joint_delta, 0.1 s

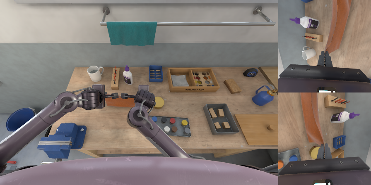R joints 6 -2 -47 102 69 -64 -115, 501 -20 157, 62 0 -79, 79 0 62, 2. L joints 11 48 -34 118 -38 -61 -2, 502 192 158, 62 0 -79, -79 0 -62, 2. Torso joints 919. Base. Head 0 56. Camera 126 2 738, 56 0 -83, 0 -100 0

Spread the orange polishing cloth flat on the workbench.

R442498506507468539518499 L479540441510602514466499 B500500500
